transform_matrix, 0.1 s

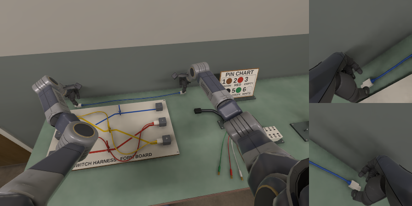R 715 -273 47, 0 0 -100, 100 1 0, 21, tips 15 21 125, 15 71 126, 6 43 74, -10 40 66, -21 39 60. L 706 329 48, 0 0 -100, -100 -1 0, 20, tips 15 -22 125, 15 -72 126, 6 -43 75, -10 -40 66, -22 -39 60. Base. Head -9 49. Camera 112 -12 640, 65 -10 -75, -15 -99 0
right matrix: -0.007 1.000 -0.001 0.715 1.000 0.007 -0.002 -0.273 -0.002 -0.001 -1.000 0.047; gripper: 0.021; thumb: 0.015 0.021 0.125; index: 0.015 0.071 0.126; middle: 0.006 0.043 0.074; ring: -0.010 0.040 0.066; little: -0.021 0.039 0.060
left matrix: 0.008 -1.000 0.000 0.706 -1.000 -0.008 -0.003 0.329 0.003 0.000 -1.000 0.048; gripper: 0.020; thumb: 0.015 -0.022 0.125; index: 0.015 -0.072 0.126; middle: 0.006 -0.043 0.075; ring: -0.010 -0.040 0.066; little: -0.022 -0.039 0.060
base: 0.000 0.000 0.000
head: -0.151 0.850

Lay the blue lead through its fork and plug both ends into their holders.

right matrix: -0.017 1.000 -0.001 0.718 1.000 0.017 -0.002 -0.272 -0.002 -0.001 -1.000 0.025; gripper: 0.014; thumb: 0.015 0.027 0.125; index: 0.015 0.066 0.126
left matrix: 0.024 -1.000 0.001 0.707 -1.000 -0.024 -0.002 0.329 0.002 -0.001 -1.000 0.026; gripper: 0.014; thumb: 0.015 -0.027 0.125; index: 0.015 -0.067 0.126; middle: 0.006 -0.044 0.075; ring: -0.010 -0.040 0.065; little: -0.021 -0.039 0.059
head: -0.154 0.849
